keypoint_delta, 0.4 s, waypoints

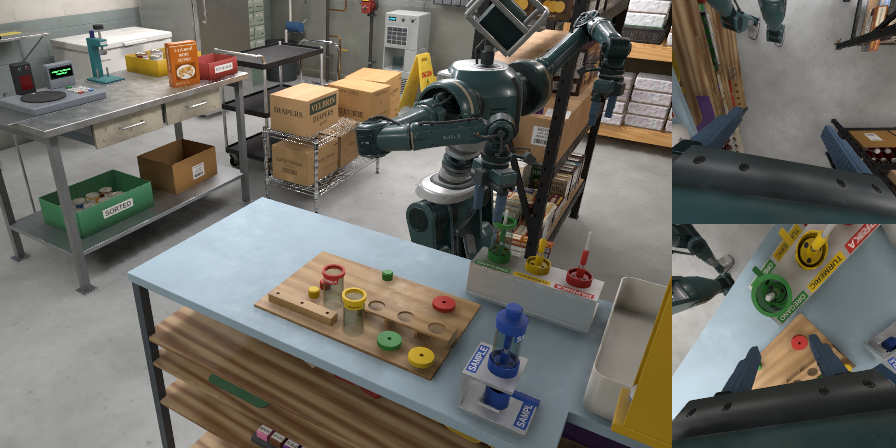R 380 608 1228, 0 100 1, 40 1 -92, 68. L 828 510 1689, 0 100 0, 72 0 69, 110. Base. Camera 861, 1 47 88, 100 -1 0

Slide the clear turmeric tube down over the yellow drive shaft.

R391516447541500507464500493 L500500500 B500500500
